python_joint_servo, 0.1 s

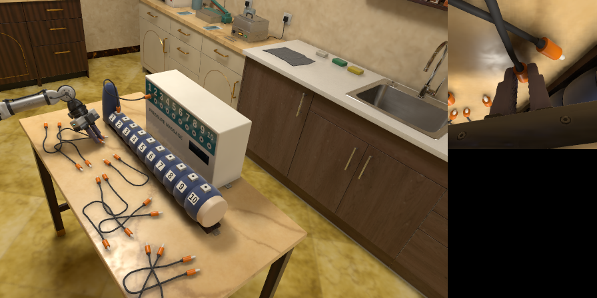R joints -92 60 87 104 -87 -76 55, 689 185 827, 30 -47 -83, 88 48 5, 14. Torso joints 671. Base. Camera 281 -960 1687, 58 56 -59, 75 -64 13
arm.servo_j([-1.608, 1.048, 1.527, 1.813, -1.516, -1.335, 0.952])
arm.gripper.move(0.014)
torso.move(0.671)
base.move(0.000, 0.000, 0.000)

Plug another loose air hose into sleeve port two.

arm.servo_j([-1.630, 1.133, 1.526, 1.948, -1.423, -1.309, 1.001])
arm.gripper.move(0.000)
torso.move(0.670)
